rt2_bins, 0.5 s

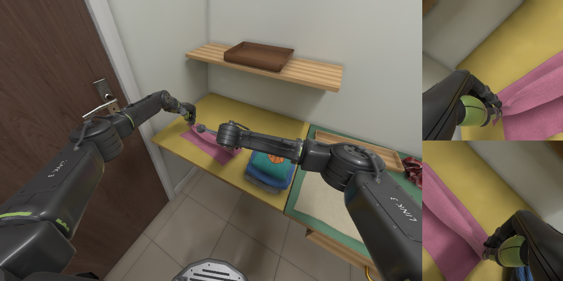R 581 -8 73, 12 -3 -99, 96 -24 12, 0, tips 15 38 126, 22 52 126, 4 51 127, -13 47 121, -28 49 109. L 721 198 70, 10 -7 -99, -84 54 -12, 0, tips 15 -40 126, 22 -52 126, 4 -49 126, -13 -47 122, -27 -48 109. Base. Head 8 45. Camera 105 12 583, 70 9 -71, 14 -99 0

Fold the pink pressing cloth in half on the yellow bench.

0 141 117 147 121 105 128 255 128 128 128 128 128 128 128 128 128 128 128 128 128 128 128 141 117 146 115 110 128 255 128 128 128 128 128 128 128 128 128 128 128 128 128 128 128 128 128 128 128 128
